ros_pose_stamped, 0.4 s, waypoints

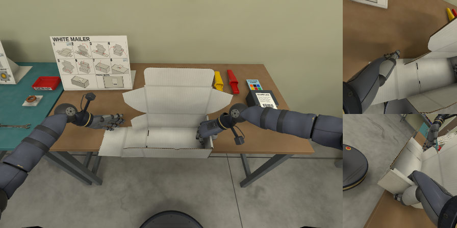R 472 -159 824, 1 -6 -100, 0 100 -6, 6, tips 18 34 125, 21 55 126, 4 55 124, -12 54 122, -28 53 109. L 499 230 873, -37 -74 -56, -82 -3 58, 28, tips 55 -104 75, 26 -141 101, 4 -153 102, -20 -145 97, -39 -121 87. Base. Head 0 52. Camera 124 0 1481, 62 0 -79, 0 -100 0
right_pose: {position: {x: 0.4725, y: -0.1586, z: 0.8244}, orientation: {x: -0.002, y: 1.000, z: -0.030, w: 0.003}}
right_gripper: {position: 0.0060}
right_thumb: {thumb_x: 0.0178, thumb_y: 0.0338, thumb_z: 0.1252}
right_index: {index_x: 0.0207, index_y: 0.0548, index_z: 0.1257}
right_middle: {middle_x: 0.0041, middle_y: 0.0548, middle_z: 0.1244}
right_ring: {ring_x: -0.0123, ring_y: 0.0541, ring_z: 0.1221}
right_little: {little_x: -0.0277, little_y: 0.0532, little_z: 0.1089}
left_pose: {position: {x: 0.4988, y: 0.2302, z: 0.8725}, orientation: {x: 0.712, y: -0.521, z: 0.079, w: 0.464}}
left_gripper: {position: 0.0284}
left_thumb: {thumb_x: 0.0551, thumb_y: -0.1036, thumb_z: 0.0746}
left_index: {index_x: 0.0264, index_y: -0.1407, index_z: 0.1006}
left_middle: {middle_x: 0.0045, middle_y: -0.1535, middle_z: 0.1018}
left_ring: {ring_x: -0.0195, ring_y: -0.1448, ring_z: 0.0975}
left_little: {little_x: -0.0393, little_y: -0.1213, little_z: 0.0875}
base: {forward: 0.0000, left: 0.0000, turn_left: 0.000}
head: {pan: 0.000, tilt: 0.908}

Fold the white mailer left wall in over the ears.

right_pose: {position: {x: 0.4715, y: -0.1619, z: 0.8693}, orientation: {x: 0.012, y: 1.000, z: -0.015, w: 0.000}}
right_gripper: {position: 0.0150}
right_thumb: {thumb_x: 0.0177, thumb_y: 0.0288, thumb_z: 0.1244}
right_index: {index_x: 0.0215, index_y: 0.0603, index_z: 0.1256}
right_middle: {middle_x: 0.0041, middle_y: 0.0606, middle_z: 0.1244}
right_ring: {ring_x: -0.0124, ring_y: 0.0584, ring_z: 0.1222}
right_little: {little_x: -0.0278, little_y: 0.0595, little_z: 0.1090}
left_pose: {position: {x: 0.4552, y: 0.2414, z: 0.9045}, orientation: {x: 0.674, y: -0.542, z: 0.076, w: 0.496}}
left_index: {index_x: 0.0271, index_y: -0.1433, index_z: 0.0971}
left_middle: {middle_x: 0.0048, middle_y: -0.1539, middle_z: 0.1013}
left_ring: {ring_x: -0.0237, ring_y: -0.1422, ring_z: 0.0992}
left_little: {little_x: -0.0406, little_y: -0.1225, little_z: 0.0842}
head: {pan: 0.003, tilt: 0.905}
